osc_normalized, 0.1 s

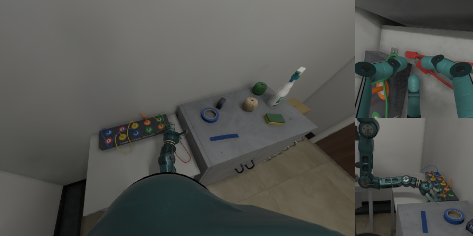R 516 -90 45, 69 -25 -68, -64 23 -73, 24, tips 0 -20 152, 18 10 152, -18 10 152. Base. Camera 103 -17 740, 59 -14 -79, -23 -97 0

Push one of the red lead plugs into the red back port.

[0.000, 0.000, 0.010, 0.000, 0.000, 0.000, 0.66, 0.000, 0.000, 0.000, 0.000, 0.000, 0.000, 0.000, 0.000, 0.000, 0.000, 0.000, 0.000]
